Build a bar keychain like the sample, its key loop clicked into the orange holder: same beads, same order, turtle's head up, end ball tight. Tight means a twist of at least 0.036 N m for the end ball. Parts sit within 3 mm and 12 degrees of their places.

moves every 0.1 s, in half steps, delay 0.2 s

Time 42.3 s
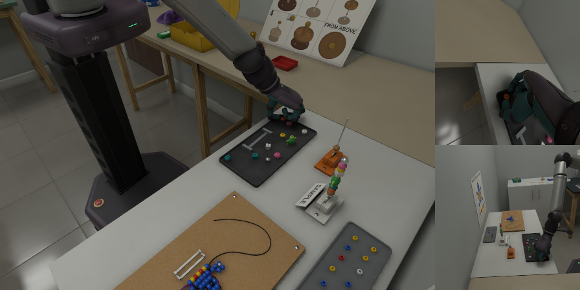C543 R544622400500600500600500496012t518528607i518566607m507544574r490540566l479539559e459506376

hold
R494504499
Ri499501502
hold
Ri499501502
Ri499502502
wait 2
Rt500505500i500496501
hold
R494506499i501495501
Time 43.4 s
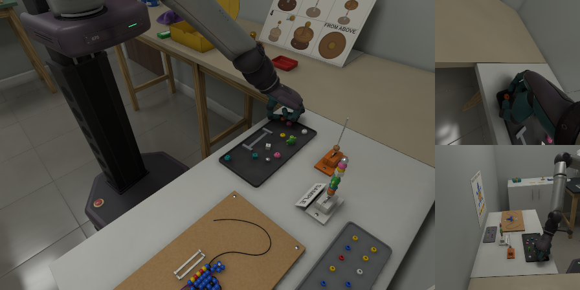C543 R544622400500600500600500496012t518528607i517566607m507544574r490540566l479539559e459506376

Rt500502500i501496501
Ri501495501
Rt500498500
Rt500496500i500495501
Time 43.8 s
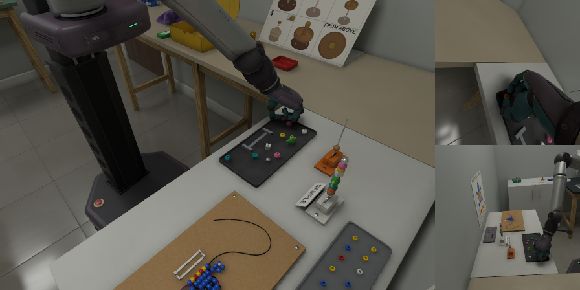C543 R544622400501600500600499496004t518533607i518561607m507544574r490540566l479539559e459506375

Ri500495501
Ri500495500
Ri501495500
Rt500503499i500499499
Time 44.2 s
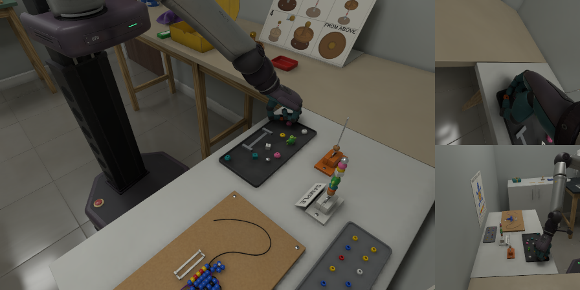C543 R544622400500600500600500496004t518530607i519555608m507544574r490540566l479539559e459507375

Rt500506498i500498498m500500497r500500498l500501498
R496496501i500497497r500500497l500500497
R496486499t500505497i501495497m500500497r500500497l501500497
R501464492500504500500m500500497r500500497l501500497
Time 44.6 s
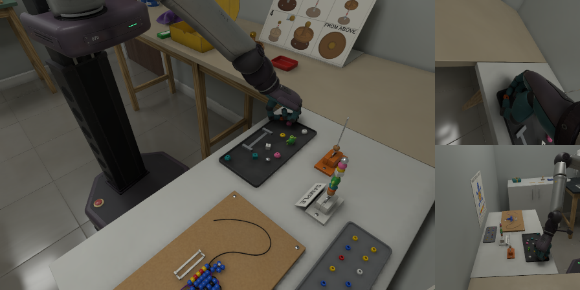C543 R544622400500600500600500496003t518531607i519556608m507544572r490540565l479539558e459507375

R507434481500512500500m500500497r500500497
R515416464500524500500
R524410447500536500500m500500497r500500497l500500498
R531414436500546500500
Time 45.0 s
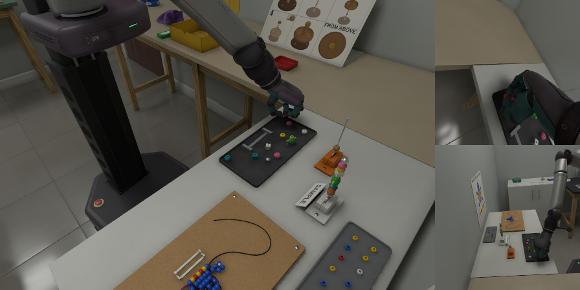C543 R545614397500600500600500491002t518533607i518557609m507544568r490540561l479539555e458499378

R534416428498550500500t499502498m500500497r500501497l500501498
R535416426500552500500
R535416426500552500500m500501497l500501499
R535418424500552500500
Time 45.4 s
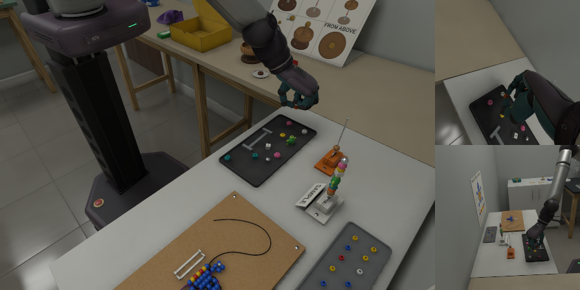C543 R549603388500600500595500470002t518533607i518557609m507544565r491540558l479540553e458491382

R535420424500552500500r499501499l500501499
R537428422500552500500
R540440419500552500500
R540456415500552500500r500502499l500501499
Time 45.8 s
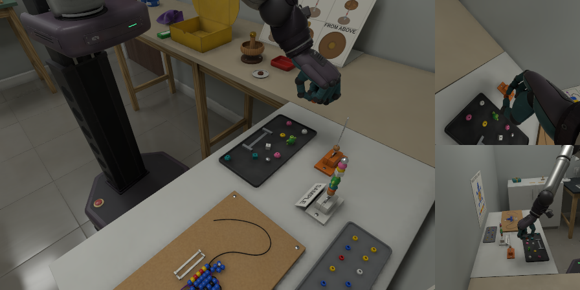C543 R555591376500600500583500444003t518533607i518557609m507545563r490541557l479541552e458487385

R541472413498550500500
R535486422498542500500
R527494439498532500500
R518498460500520500500
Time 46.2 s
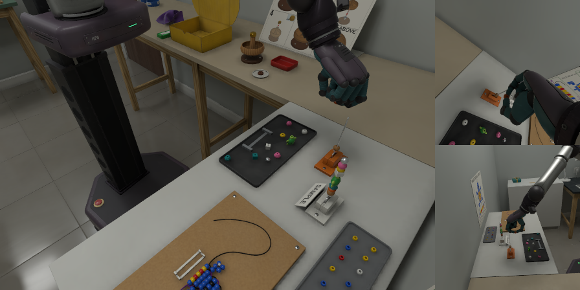C543 R563584361500600500562500422003t518533607i518557609m507545563r490543556l478542551e464492388

R507498477500512500500
hold
hold
hold
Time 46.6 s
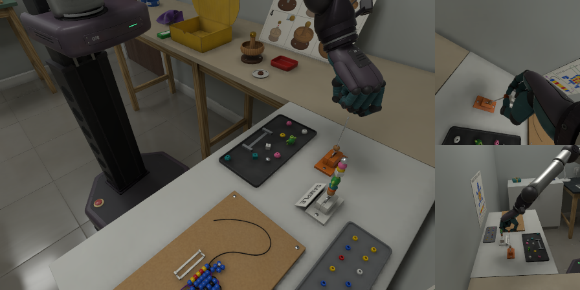C543 R565584356500600500555500416003t518533607i518557609m507545563r490543556l478542551e466496388

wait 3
R498504500
R498508498
R498512498e503516494
R496512497
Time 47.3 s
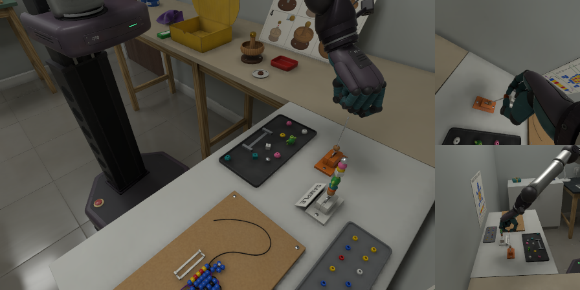C543 R565584356500600500554500416003t518533607i518557609m507545563r490543556l478542551e467496388

R496512499
R496510499i502493495
R498512502
R498512500
